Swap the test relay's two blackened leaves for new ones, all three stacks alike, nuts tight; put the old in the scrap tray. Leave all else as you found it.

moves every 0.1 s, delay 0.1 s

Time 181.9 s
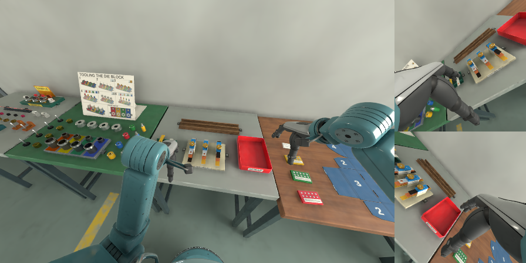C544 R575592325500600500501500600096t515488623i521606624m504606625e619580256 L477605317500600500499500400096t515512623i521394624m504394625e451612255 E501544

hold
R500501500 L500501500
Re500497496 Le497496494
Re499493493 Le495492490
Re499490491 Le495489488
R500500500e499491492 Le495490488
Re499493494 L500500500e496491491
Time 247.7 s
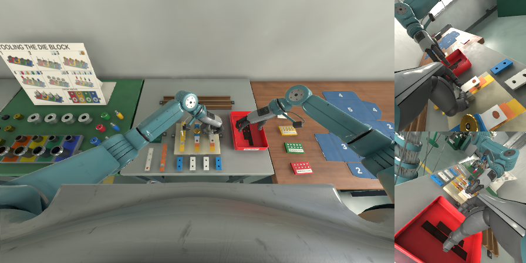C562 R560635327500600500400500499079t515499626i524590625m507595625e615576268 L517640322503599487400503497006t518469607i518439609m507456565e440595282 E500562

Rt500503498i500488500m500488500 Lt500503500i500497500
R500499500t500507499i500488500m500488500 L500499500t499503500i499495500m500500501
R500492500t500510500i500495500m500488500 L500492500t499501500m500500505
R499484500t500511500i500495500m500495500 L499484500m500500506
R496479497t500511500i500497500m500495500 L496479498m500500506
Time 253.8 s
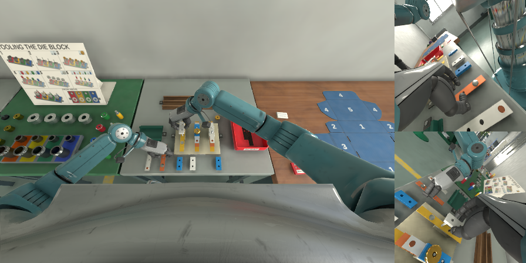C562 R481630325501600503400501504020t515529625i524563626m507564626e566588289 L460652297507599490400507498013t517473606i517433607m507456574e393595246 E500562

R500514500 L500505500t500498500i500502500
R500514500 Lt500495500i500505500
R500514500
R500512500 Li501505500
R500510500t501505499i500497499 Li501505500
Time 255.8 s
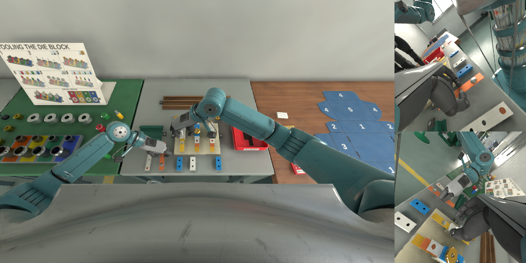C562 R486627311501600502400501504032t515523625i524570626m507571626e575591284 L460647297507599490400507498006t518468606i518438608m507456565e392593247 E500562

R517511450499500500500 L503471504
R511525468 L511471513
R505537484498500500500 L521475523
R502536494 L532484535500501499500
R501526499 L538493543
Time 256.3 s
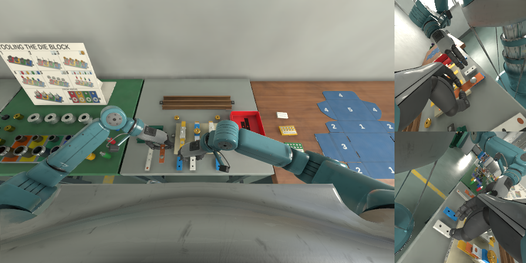C562 R494637290500600500400500505032t515523625i524570626m507571626e586598270 L465631302507599490400506498006t518468606i518438608m507456565e393592255 E500562

R500513500 L536498542500501500500
R500504500 L530500534
L519503521
L509506510
L502506503
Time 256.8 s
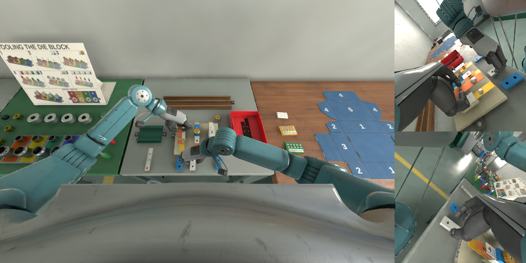C562 R494644289500600500400500505032t515523625i524570626m507571626e586599267 L481630320507599489400507500006t518468606i518438608m507456565e411594273 E500562

hold
L500501500
hold
L500500500
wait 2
L500502501496501501500
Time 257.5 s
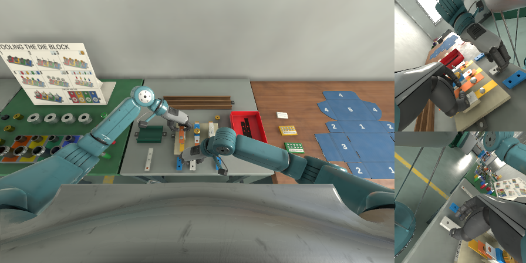C562 R494644289500600500400500505032t515523625i524570626m507571626e586599268 L482632322507599490400507499006t518468606i518438608m507456565e412594274 E500562

L500505501492502501500
L500508501494502501500
L499511500
L499512500
L500512500
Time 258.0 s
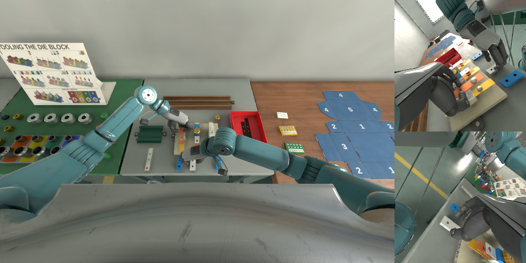C562 R494644289500600500400500505032t515523625i524570626m507571626e586599268 L482636321505598482400506501006t518468606i518438608m507456565e414594276 E500562

L500507500
L500502500
hold
hold
R500505500 L500504500
R500511500 L500507500502500499500
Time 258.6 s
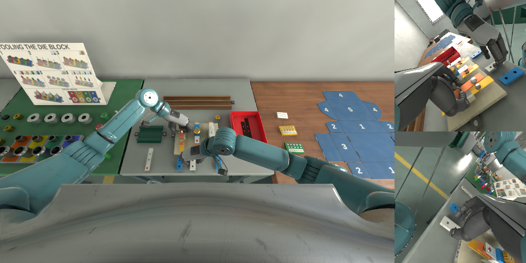C562 R494644289500600500400500505032t515523625i524570626m507571626e586599268 L482638322505598482400506501006t518468606i518438608m507456565e415594276 E500562

R500513500 L500509500503500499500
R500512500t500504500i500496500m499496500 L500508500
R500508500t500506500i500493500m499494500 L500506500501500500500t500499500i500501500
R500505500t500506500m500494500 Lt500501500i500499500
Rt500506499i500493499m500494499 L500501500t500502500i500498500
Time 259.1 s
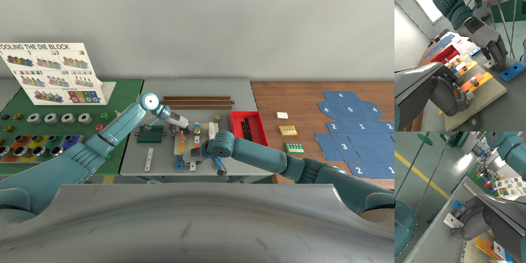C562 R494650289500600500400500505023t515527625i524565626m506566626e586600266 L482642322506599485400507501006t518468606i518438608m507456565e415596274 E500562

Rt500501499i500498499m500499499 Lt500503500i500497500
R500501500t501505499i499497499m500498499 Lt500503500i500496500m500500503
Rt501508498i499497499m500497499 L500498500i499498500m500500506
L500491500m500501507
L500483500m500500506
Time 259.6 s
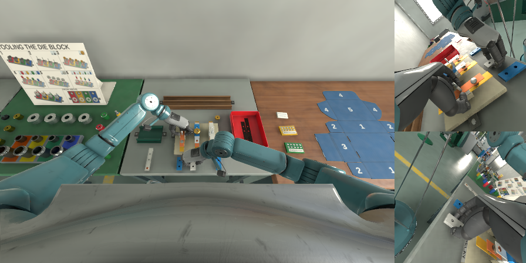C562 R494650289500600500400500505021t515528625i524563625m506564625e585600266 L482642322506599485400507501012t518472606i518434608m507456568e415596274 E500562

L498475499
R500499500 L495471496t499500500
R500493500 L484479488m499500501
R500484500 L472491480501500499500
R499472500 L460498471501499499500
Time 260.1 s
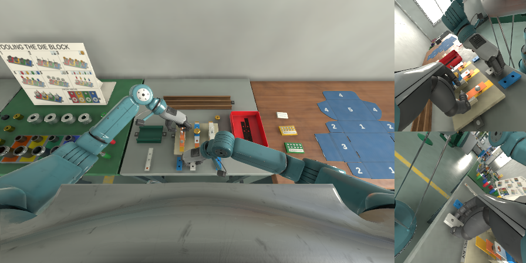C562 R494649289500600500400500505020t515529624i524563625m506564626e585600266 L478631319506599486400506502012t517472606i517434608m506456573e409593273 E500562

R499463501 L453500465501499500500
R498460507 L449501462
R495462515 L450502463501500500500e459482454
R489472529 L456507468
R485483542 L465515475500500500500
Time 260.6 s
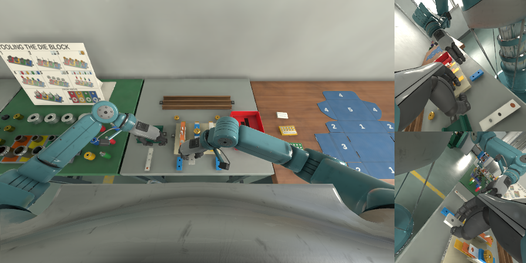C562 R493630293500600500400500505020t515529624i524563625m506564626e584596274 L454630301507599489400507500012t517472606i517434608m506456574e387588251 E500562

R482492550 L478529485
R482497553501499500500 L490539493500500500500
R483500549 L497535498
R486500540 L500524499
R491502525 L500511500
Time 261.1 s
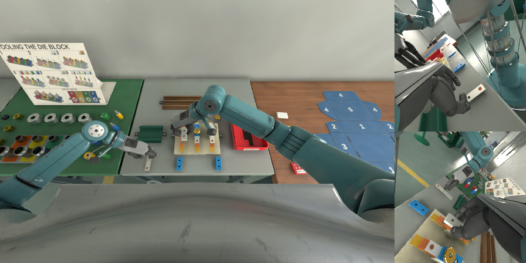C562 R484626318500600500400500504020t515529624i524563625m506564626e571589288 L443645293507599489400507500012t517472606i517434608m506456574e383586241 E500562

R496503512 L500503500
R499503504
R500503501
hold
L500500500
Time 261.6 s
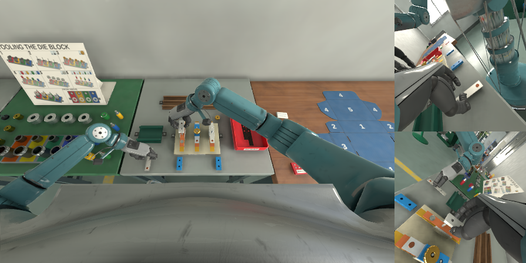C562 R481627325500600500400500504020t515529624i524563625m506564626e566587290 L443648294507599489400507500012t517472606i517434608m506456574e384587241 E500562

hold
hold
R500503500500500499500 L500506500
R499507500501500498500 L500511500500499500500
R499511500 L500513500
R500513500 L500512500
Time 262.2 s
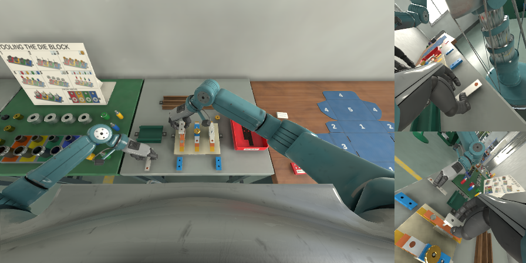C562 R481629325501600501400501504020t515529624i524563625m506564626e566587290 L443650294507599489400507500012t517472606i517434608m506456574e385588241 E500562

R500514500 L500509500
R500513500 L500505500t500497501i500503500
R500512500 Lt500495501i500505500
R500511500t501505499 Li500505500
R500507500t500502500i500499500m500499500 Li501506500
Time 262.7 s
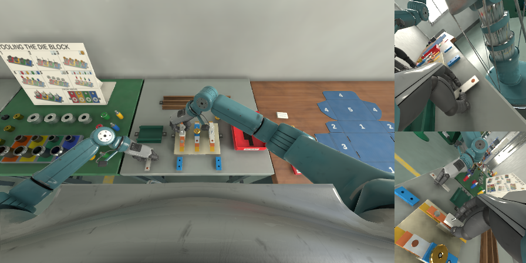C562 R481636325502600501400502504020t515529624i524563625m506564626e565589288 L443654294507599490400507499009t517470606i518436608m506457574e386589241 E500562

R500503500t500499500i500501500m500501500 Lt500502499i500501499
Rt500499500i500502500m500502500 Lt501500499i501503498m500500499
Rt500498500i500502500m500502500 Lt501498498m501500497
Rt500498500i500503500m500503500 Li500504499
R500498500t500496500i500505500m500505500 L500500500t500497499i500504499m500500497
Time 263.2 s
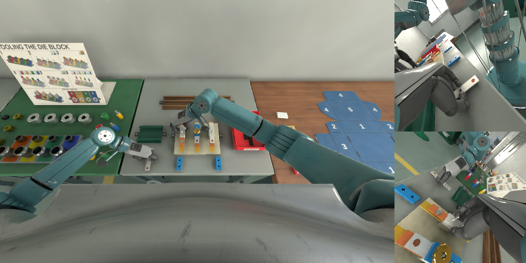C562 R481638325502600501400502504024t515527625i524565626m507566626e565590288 L443654294507599490400507499007t518469606i518438608m506457573e386589241 E500562

R500491500m500504500 L500498500m500500497
R500482500 L500495500m500500497
R503476497 L500489500i501504498m500500497
R509475493 L500482500
R522484482 L500476500m500500497
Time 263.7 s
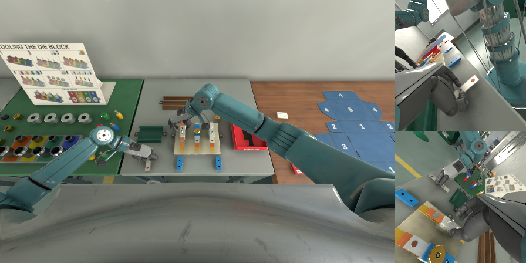C562 R482631324502600501400502504032t515523625i524570626m507571626e566588289 L443652293507599489400507499006t518468606i518438609m507456568e386588241 E500562

R535494471499501501500 L500472500
R544500463 L501470501
R549501459 L504470503
R551501457499501500500 L514471510
R550501458 L525474518500500500500
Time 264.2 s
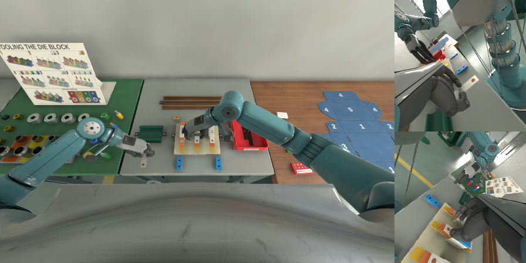C562 R501627309501600501400500505033t515523625i524570626m507571626e588590279 L444637294507599490400507499006t518468606i518438609m506456565e381583242 E500562

R546505462 L539484528
R539511468499500500500 L548494535
R525526479 L552499538
R513538489 L552499537
R505535496 L546500533501500500500
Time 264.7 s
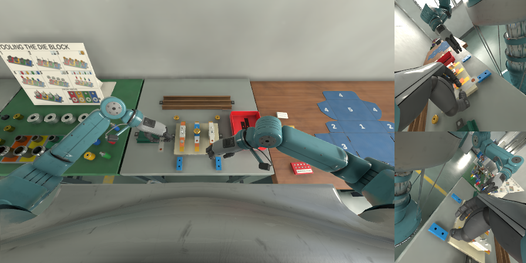C562 R523634290500600500400500507033t515523625i524570626m507571626e611586259 L468630311507599489400507499006t518468606i518438609m506456565e401593266 E500562

R502525499 L537500527
R500513500 L523503516
R499504500 L511506507
L503506503
L500503501
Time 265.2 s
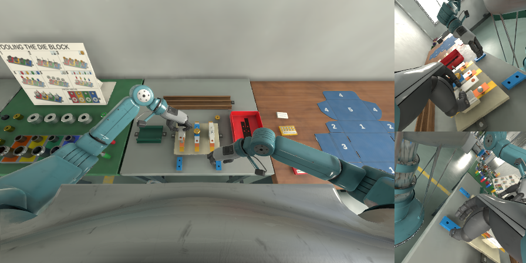C562 R524644290500600500400500506033t515523625i524570626m507571626e610588257 L482631321507599490400507499006t518468606i518438609m506456565e411594274 E500562

R500500500
hold
hold
L500503500498501500500
L500506500497503499500
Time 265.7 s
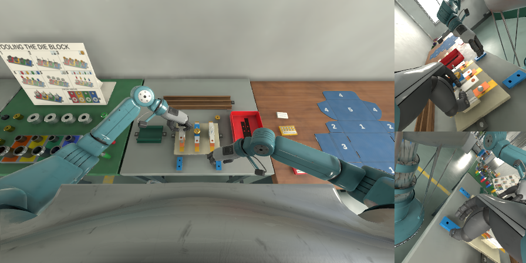C562 R524644290500600500400500507033t515523625i524570626m507571626e610588257 L482632322507599490400507500006t518468606i518438609m506456565e412594274 E500562

L500509500
L500512500499501500500
L500512500
L500510500
L500506500
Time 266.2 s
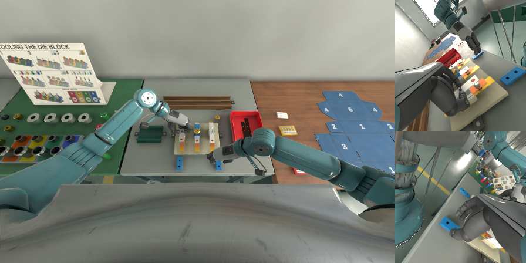C562 R524644290500600500400500507033t515523625i524570626m507571626e610588257 L482637322507599486400508502006t518468606i518438609m506456565e413595274 E500562

hold
hold
R500505500500501500500 L500501500503499500500
R501511499500502500500 L500503500506499499500t499499500m500499500
R501513499 L500503500i500501499
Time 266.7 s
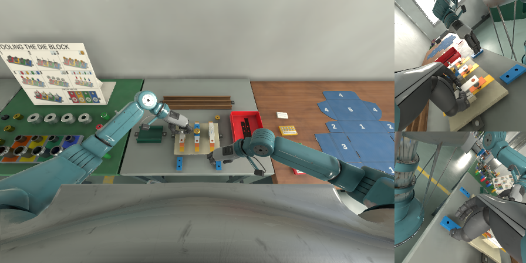C562 R524645290500600500400500507033t515523625i524570626m507571626e610588257 L482639322508599489400508502006t518468606i518438609m506456565e413595273 E500562

R500512500t500505500i500496500m500496500 Lt500501500i500499500m500501500
R500509500t500507500i500494500m500494500 Lt500501499i500498500m500501500
R500506500i500494500m500494500 Lt501502499i500497500
Rt500506500i500494500m500494500 Lt500504500i499495500m500500502
Rt500500499i500494500m500498500 Lt500503501m500500505
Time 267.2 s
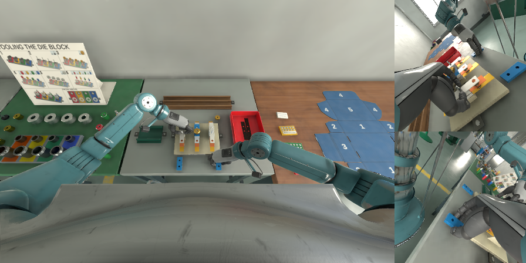C562 R524650290500600500400500508022t515528625i524565626m507566626e609589256 L482639322508599492400508502009t518470606i518436608m506457565e413596272 E500562

Rt501503499i500498499m500498499 L500494500i499498500m500500506
Rt501508498i499497499m500496498 L500486500i500500499m500500506
Rm500497498 L499476500t499500500m500500504
R500499500t501509498i499497499 L498470500501500500500m500500503
R500493500t501508498 L492475500503499503500
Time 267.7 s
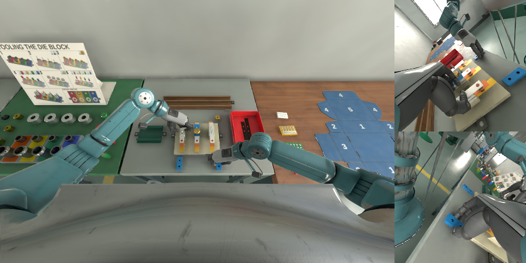C562 R524650289500600500400500508020t515529625i524563626m507564625e609589256 L482632322508599492400508502012t517473607i517434608m506457573e411595273 E500562

R500485500 L486484499504499505500
R500473500 L484492498505498505500
R500464502 L486497499504498505500
R499460507 L492500499502499503500
R497462514 L497501500
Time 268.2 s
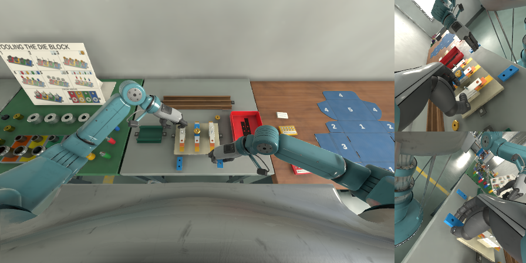C562 R524635291500600500400500508020t515529624i524564626m507565625e612586259 L474625321500600500400500499012t517473607i517433608m506457574e405591272 E500562

R494471529499499500500
R491482542
R489491551500499500500
R488497554500498500500
R490500549
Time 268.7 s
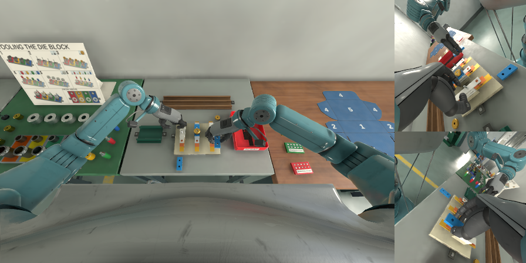C562 R520626310501600500400501507020t515529624i524564626m507565625e605584271 L474626321500600500400500499012t517473607i517433608m506457574e405592272 E500562

R492500540500499501500
R495502525
R497504512
R499504505
hold
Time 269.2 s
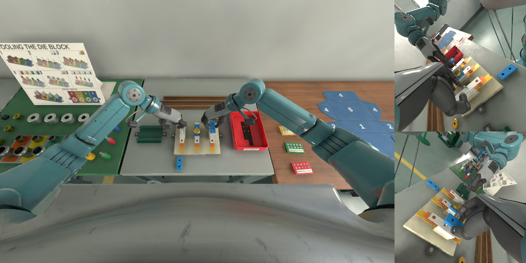C562 R516627325500600499400500505020t515529624i524564626m507565625e595584282 L474626321500600500400500499012t517473607i517433608m506457574e405592272 E500562

R500501500
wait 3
Lt500500501i500499502m500499501
Lt501506509i500491511m499499512
Lt502520516i500476517m498489532
Lt501530516i504467514m499461547
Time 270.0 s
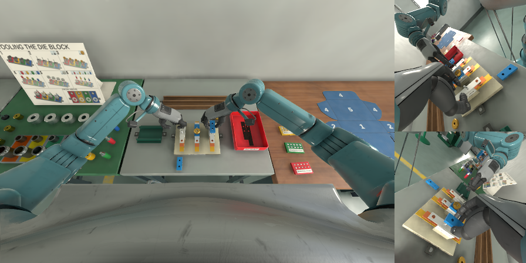C562 R516627325500600499400500505020t515529624i524564626m507565625e595584282 L474626321500600500400500499019t518476612i517428615m506457581e405592272 E500562

Lt499530508m501441537
Lt498521501i506488500m502455518
R500500500500499500500 Lt497511498i504495498m502474502
Lm500488500
Li501497499
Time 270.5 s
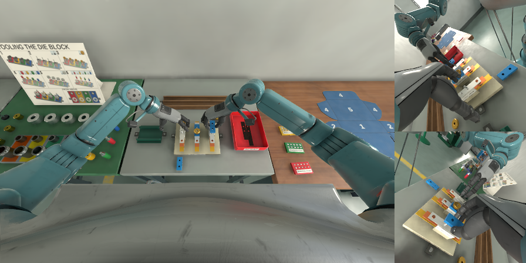C562 R516627325500600499400500505020t515529624i524564626m507565625e595584282 L474626321500600500400500499096t517511624i523397625m506401625e405592272 E500562

Lm500496500
Rt500507499
hold
R500501500 L500500498t500491501i500509501m500504500
R501505500500499500500 L501500493t500485501i500514501m500510500
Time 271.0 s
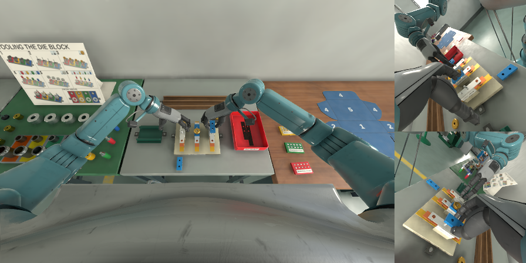C562 R516627325500600499400500504020t515529625i524564626m507565625e595584282 L474626321500600500400500499096t515512623i524394624m506394625e405592272 E500562

R501509500 L502500487t500484501i500514501m500512500
R500512499500499501500 L502500483500499500500t500487500i500512500m500512500
R500513499 L502500482t500487500i500512500m500512500
R500512500 L503500482500499500500t500486500i500512500m500512500
R500510500t500504499i500498500m500498500 L503500482500499500500t500486500i500512500m500512500e498505487
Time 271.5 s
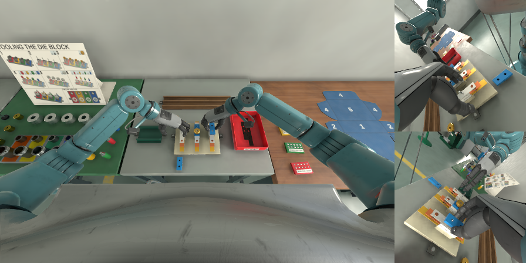C562 R516632325499600499400499503020t515529625i524564626m507565625e594586281 L475626315500600500400500498065t515492624i524414625m506410625e403593268 E500562

R500506500t500501500i500499500m500499500 L503500482t500489500i500511500m500512500
Rt500499500i500501500m500501500 L503500481500499500500t500498500i500505500m500512500
Rt500498500i500502500m500501500 L502501481t500499500i500504500m500505500
Rt500498500i500502500m500502500 L502500482t500498500m500505500
Rt500497500i500503500m500503500 L503500482500499500500i500503500m500500499
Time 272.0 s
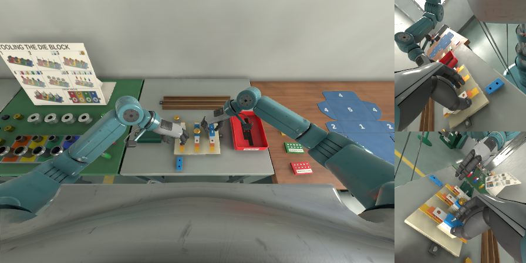C562 R516635325499600499400499503023t515527625i524565626m507566626e593586280 L477626304500600500400500497037t515479624i524428625m506427625e401595262 E500562

R500497501t500495500i500505500m500505500 L503500482t499500500i500501500m500501500
R500489500t500497500m500503500 L503500482t500499500i500501500m500501500
R501483503i500502500 L503503481t500495499i500503499m500504500
R504482510i500501499 L503509481500499500500t500499500i500499500m500501500
R509485521500499499500 L502519484i500499500
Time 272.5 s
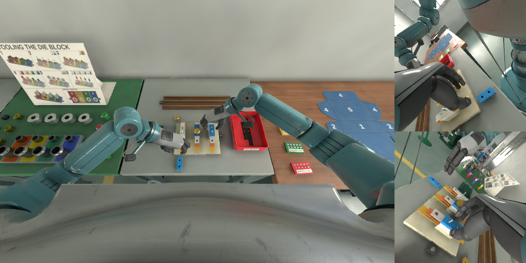C562 R516631326499600500400499503032t514523625i524570626m507570626e594585281 L478626295500600501400500496031t515476624i524431625m506429625e399596256 E500562

R515492537 L501533489m500499500
R518499547500498500500 L501539494
R518506547500498500500 L500532497
R515514539501498499500 L500520499
R509528524
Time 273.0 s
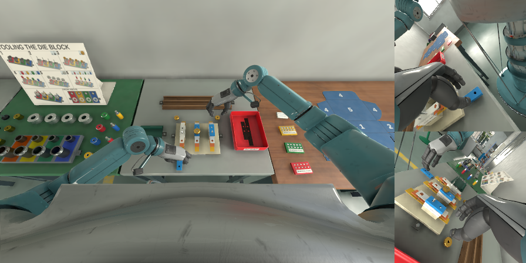C562 R524628345499600499400499500033t514523625i524571625m507570626e588579290 L479642289500600500400500495032t515476624i524430625m506430625e399598248 E500562

R504536511 L500502500
R502532503
R500521500
R500510500
hold
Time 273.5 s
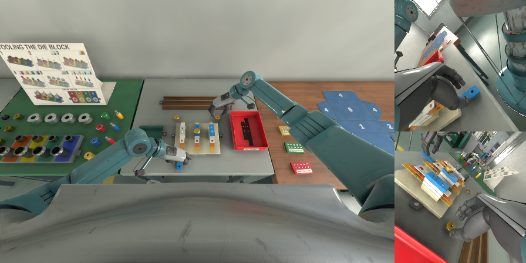C562 R527643352500600500400500499033t514523625i524571625m507570626e579581292 L479644289500600501400500495032t515476624i524430625m506430625e399598247 E500562

hold
hold
L500505501
L500510501
L501513500
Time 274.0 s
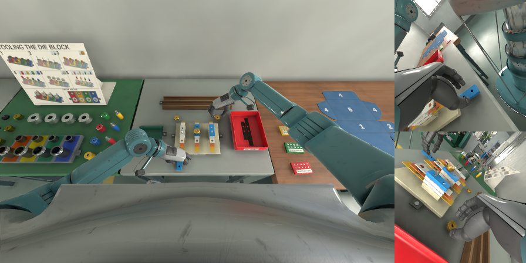C562 R527643352500600500400500499033t514523625i524571625m507570626e579581292 L479645290500600500400500495032t515476624i524430625m506430625e399598247 E500562

L500512500t500497500i500502500m500502500
L500508500t500495500i500505500m500504500
L500505500t500495500m500504500
Lt500495500i500505500m500504500
Lt500496500i500505500m500504500
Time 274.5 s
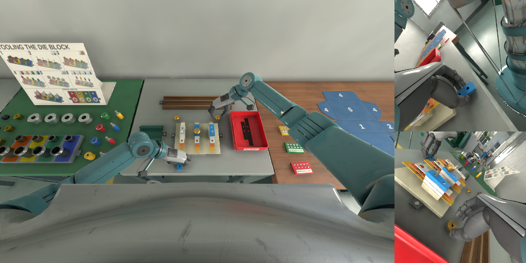C562 R527643352500600500400500499033t514523625i524571625m507570626e579581292 L479650290500600500400500495023t515472624i524434625m506433625e400599246 E500562

Lt500501500i500505500m500504500
Lt500497499i500501500m500501500
Lt501493498i499501499m500501499
L500499500t501491498
L500491500t501491498i500503499m500503499
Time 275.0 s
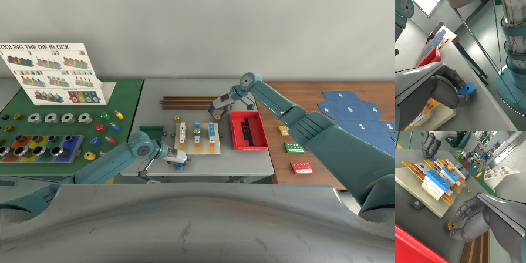C562 R527643352500600500400500499033t514523625i524571625m507570626e579581292 L479650290500600500400500495021t515471624i524436625m506435625e400599246 E500562

L500480500t500493499
L500467500i500505499e497498505
L500458503
L501457515499500500500
L502463530
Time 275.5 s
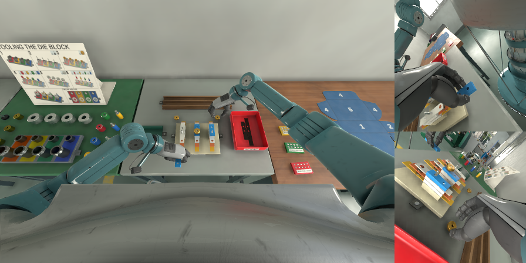C562 R527643352500600500400500499033t514523625i524571625m507570626e579581292 L479634291500600501400500495020t515471625i524436625m506435625e399598249 E500562

L504477547
L504490559500499500500
L504497560
L504500553
L503502535
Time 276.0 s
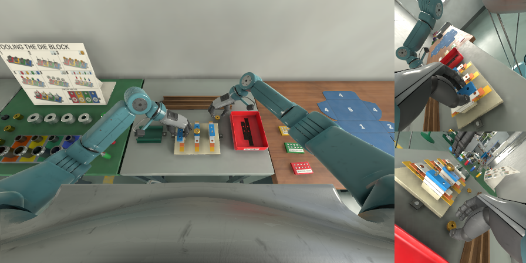C562 R527643352500600500400500499033t514523625i524571625m507570626e579581292 L481625318500600499400500494020t515471625i524436625m506435625e407594269 E500562

L501503518
L500504507
L500503502
hold
hold
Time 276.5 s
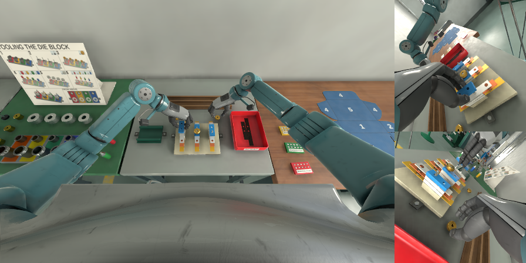C562 R527643352500600500400500499033t514523625i524571625m507570626e579581292 L482627325500600500400500494020t515471625i524436625m506435625e411593275 E500562

hold
L500504500501499499500
L499507500502499498500t502493498
L499510500
L500512500
L500513500
